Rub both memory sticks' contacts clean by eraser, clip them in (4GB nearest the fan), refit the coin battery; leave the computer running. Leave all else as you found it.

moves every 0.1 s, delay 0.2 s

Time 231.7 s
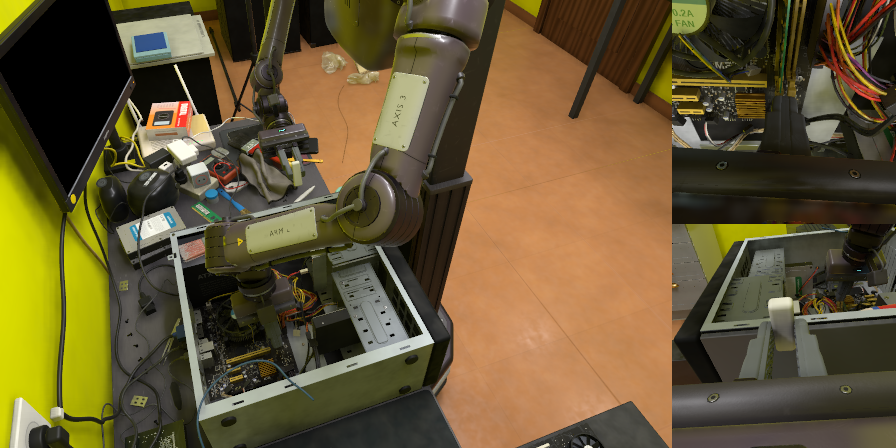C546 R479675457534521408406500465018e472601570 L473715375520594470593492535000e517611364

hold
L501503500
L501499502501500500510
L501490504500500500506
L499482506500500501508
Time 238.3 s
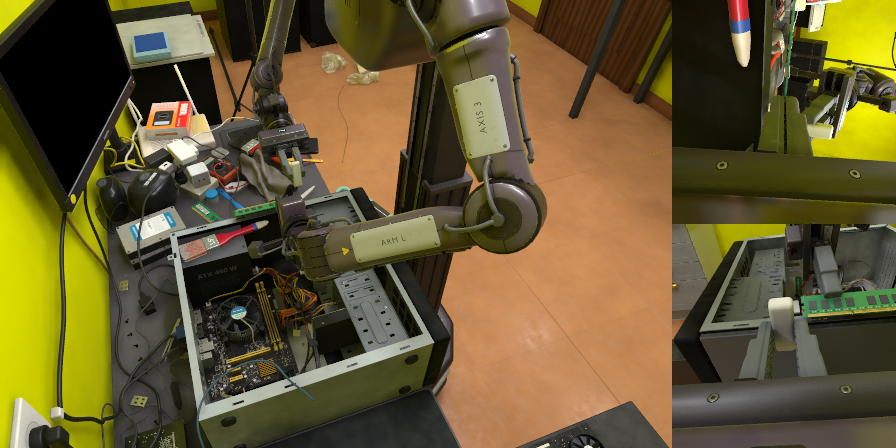C546 R479675457534521408406500465018e472602570 L471679437463534587488406532000e558610363

hold
hold
R494500489494500498500
R486502478488500496500
R484503475487499495500
R487503479489499496500
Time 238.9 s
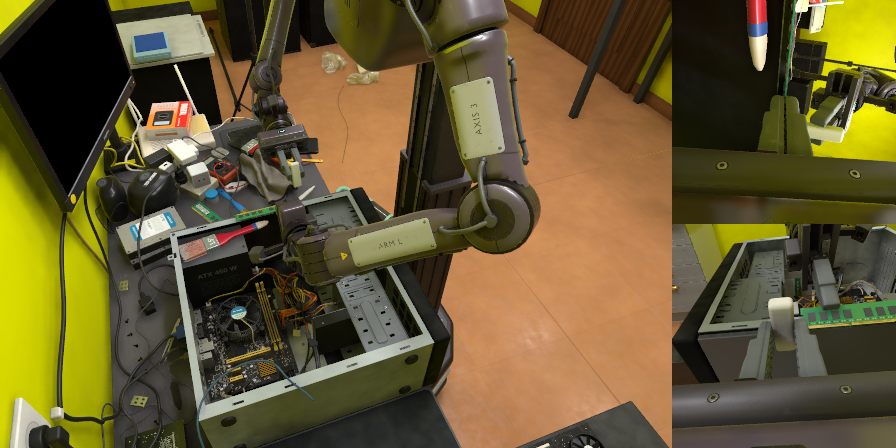C546 R478675455534517408406500465018e472604568 L471682437463534587488406532000e556612364

R494504487493500498500
R500505495
L501500500499500500500
hold
hold
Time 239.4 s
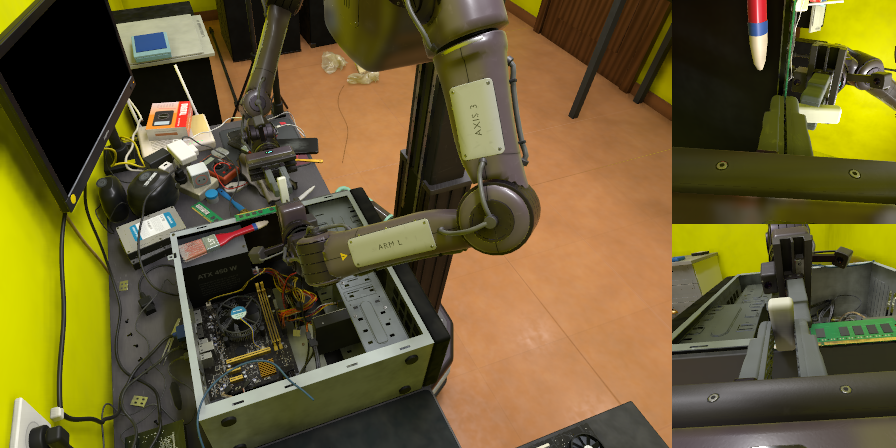C546 R473677446536499407407500464018e469613556 L471682437463534587488406532000e556612364

R485501494e488499493
R469502489e478498486
R459502485e475498482
R461502485e478498481
R461502485e480498480
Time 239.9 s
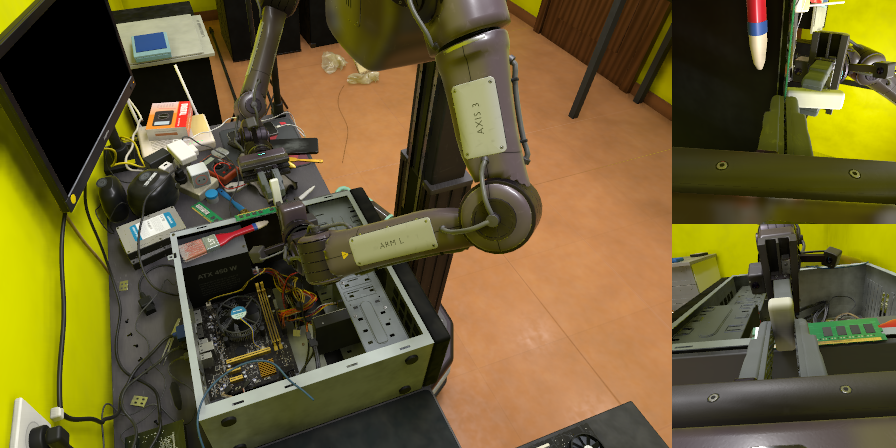C546 R467677444536499407407501464018e464613553 L471681437463535586488406532000e556612364

R467502486e486499483
R492502495
R520502505
R538502512
R547502515
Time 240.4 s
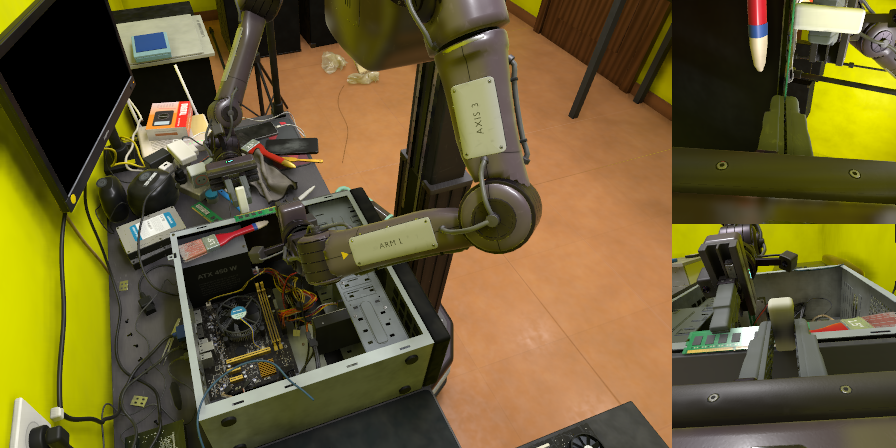C546 R452678438536499407407500464018e456612545 L471681437463535586488406532000e557612364

R548502515e508495516
R541502512
R513502503
R484502493
R465502486
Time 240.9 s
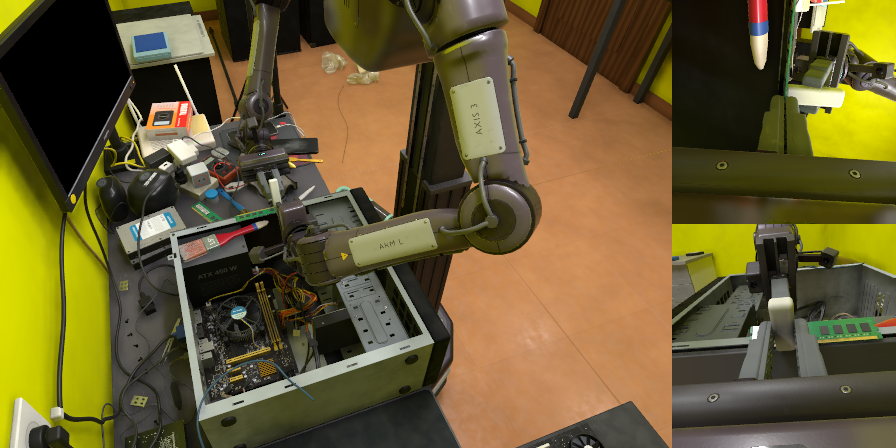C546 R470678445534499406406499466018e461610555 L471681437464535586488406532000e557612364

R458502483
R457502483
R464502485
R493501494
R521501505
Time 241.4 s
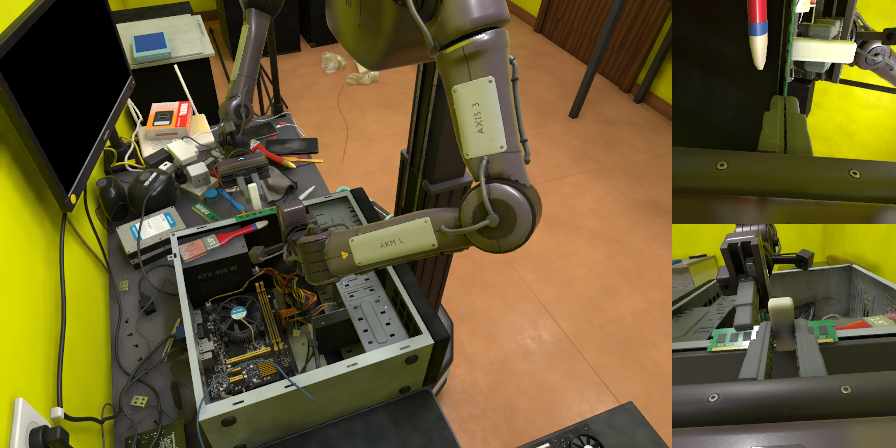C546 R455678440537498407407501463018e456611546 L471681437463535586488406533000e556612364

R541501512
R548502515
R548502515
R542502513
R524502506
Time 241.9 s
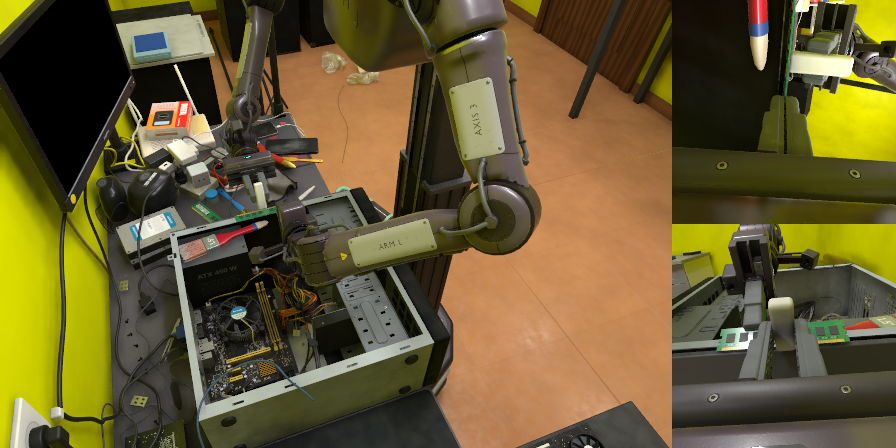C546 R462677442534499406406499466018e459610552 L471681437464534587488406532000e557612364

R485502493
R465502486
R457502484
R459502484
R465502486
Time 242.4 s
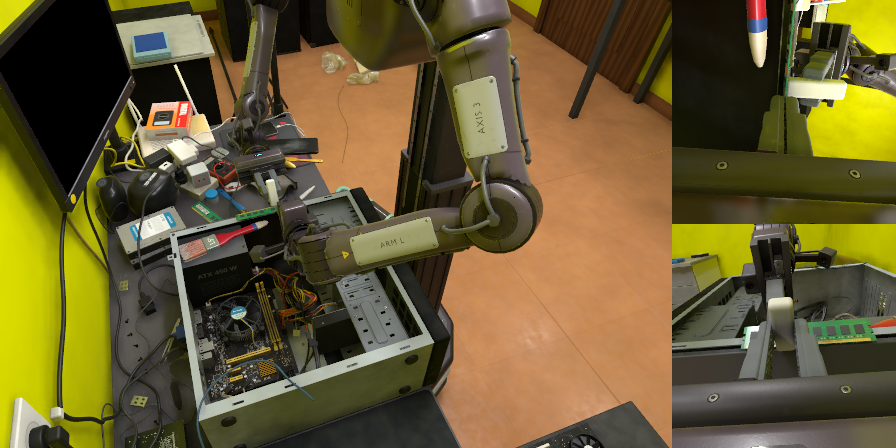C546 R465678443537498407407501463018e458610551 L472681437463535586488406533000e556612364

R490502496
R521502506
R540502512
R547502515
R548502515
